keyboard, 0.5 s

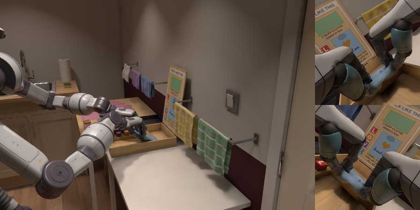R -111 650 1423, 30 91 30, 70 -42 58, 0, tips 22 46 154, 25 67 155, 5 61 155. L -145 648 1510, 44 90 -1, -90 44 -1, 0, tips 22 -44 154, 29 -65 156, 6 -63 154. Base. Camera 1543, 0 31 95, 100 1 0

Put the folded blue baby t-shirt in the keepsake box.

R> a40 f8 s15 j1 L> a40 f9 s15 j1
